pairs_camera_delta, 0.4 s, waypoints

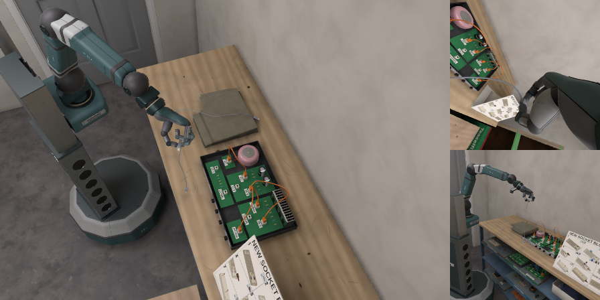R -144 -6 1161, 5 98 21, 100 -6 4, 2, tips 18 34 107, 18 57 108, 7 46 62. Base. Camera 1410, 0 -55 -83

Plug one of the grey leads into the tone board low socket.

position x=+0 y=+0 z=+0 rotation rx=+0.1 ry=+0.0 rz=-0.2 grip=-2 thumb thumb_x=+0 thumb_y=+9 thumb_z=-5 index index_x=+2 index_y=-10 index_z=-6 middle middle_x=+0 middle_y=+0 middle_z=+0
